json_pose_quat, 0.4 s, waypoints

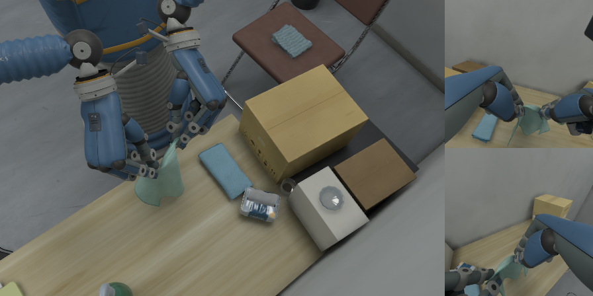R 676 -280 1023, 37 34 -87, 66 -75 -1, 0, tips 26 62 199, 32 84 201, 11 72 101, -19 69 90. L 658 -174 1034, 28 -63 -73, -92 -39 -2, 0, tips 27 -58 199, 31 -83 200, 11 -72 101, -18 -68 90. Camera 1036 -417 1915, -30 32 -90, 61 79 7
{"right": {"position": [0.676, -0.280, 1.023], "rotation": [0.096, -0.905, -0.337, -0.240], "gripper": 0.000, "thumb": [0.026, 0.062, 0.199], "index": [0.032, 0.084, 0.201], "middle": [0.011, 0.072, 0.101], "ring": [-0.019, 0.069, 0.090]}, "left": {"position": [0.658, -0.174, 1.034], "rotation": [0.196, 0.774, -0.515, 0.313], "gripper": 0.000, "thumb": [0.027, -0.058, 0.199], "index": [0.031, -0.083, 0.200], "middle": [0.011, -0.072, 0.101], "ring": [-0.018, -0.068, 0.090]}}

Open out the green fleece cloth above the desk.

{"right": {"position": [0.662, -0.292, 1.012], "rotation": [0.117, -0.885, -0.360, -0.271], "thumb": [0.027, 0.057, 0.197], "index": [0.030, 0.092, 0.200], "middle": [0.011, 0.070, 0.111], "ring": [-0.019, 0.068, 0.098]}, "left": {"position": [0.657, -0.174, 1.044], "rotation": [0.189, 0.759, -0.559, 0.274], "thumb": [0.028, -0.080, 0.192], "index": [0.034, -0.065, 0.194], "middle": [0.011, -0.072, 0.102]}}
